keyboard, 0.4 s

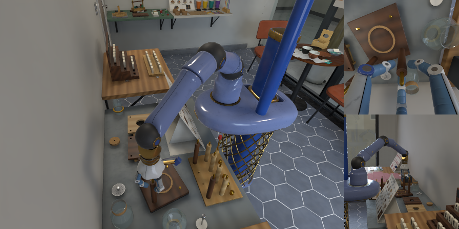R -61 656 387, 0 100 0, -34 0 -94, 30, tips 0 -23 146, 20 12 146, -20 11 146. Base. Camera 815, 1 64 77, 100 -2 0

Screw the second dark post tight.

> q49 x1
